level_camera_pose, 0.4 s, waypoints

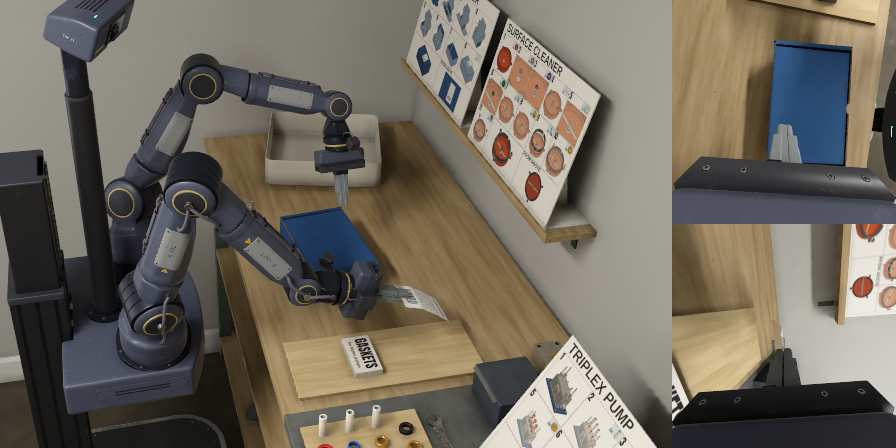R 172 1092 1423, 91 30 27, 29 -95 8, 0. L 54 1089 1787, 11 94 -32, -94 0 -33, 0. Base. Camera 2102, 2 54 84, 100 -4 0
R543773606591530527529405508000 L514772697511594468406500467000 B500500500

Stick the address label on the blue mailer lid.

R522773636593523530522403506000
